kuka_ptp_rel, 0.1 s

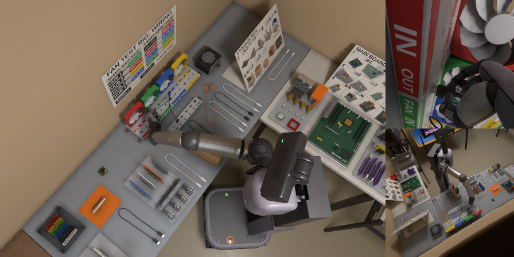R joints 90 13 -15 57 96 48 -99, 505 -501 848, -46 -68 -57, 78 -62 11, 0, tips 13 36 89, 15 54 93, 5 38 53, -8 36 47. Torso joints 827. Base. Camera 418 209 2443, -6 -36 -93, -100 5 5

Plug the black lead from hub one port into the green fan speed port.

PTP_REL {A1 -1.44, A2 0.54, A3 1.29, A4 -3.27, A5 2.04, A6 2.36, A7 -1.84}
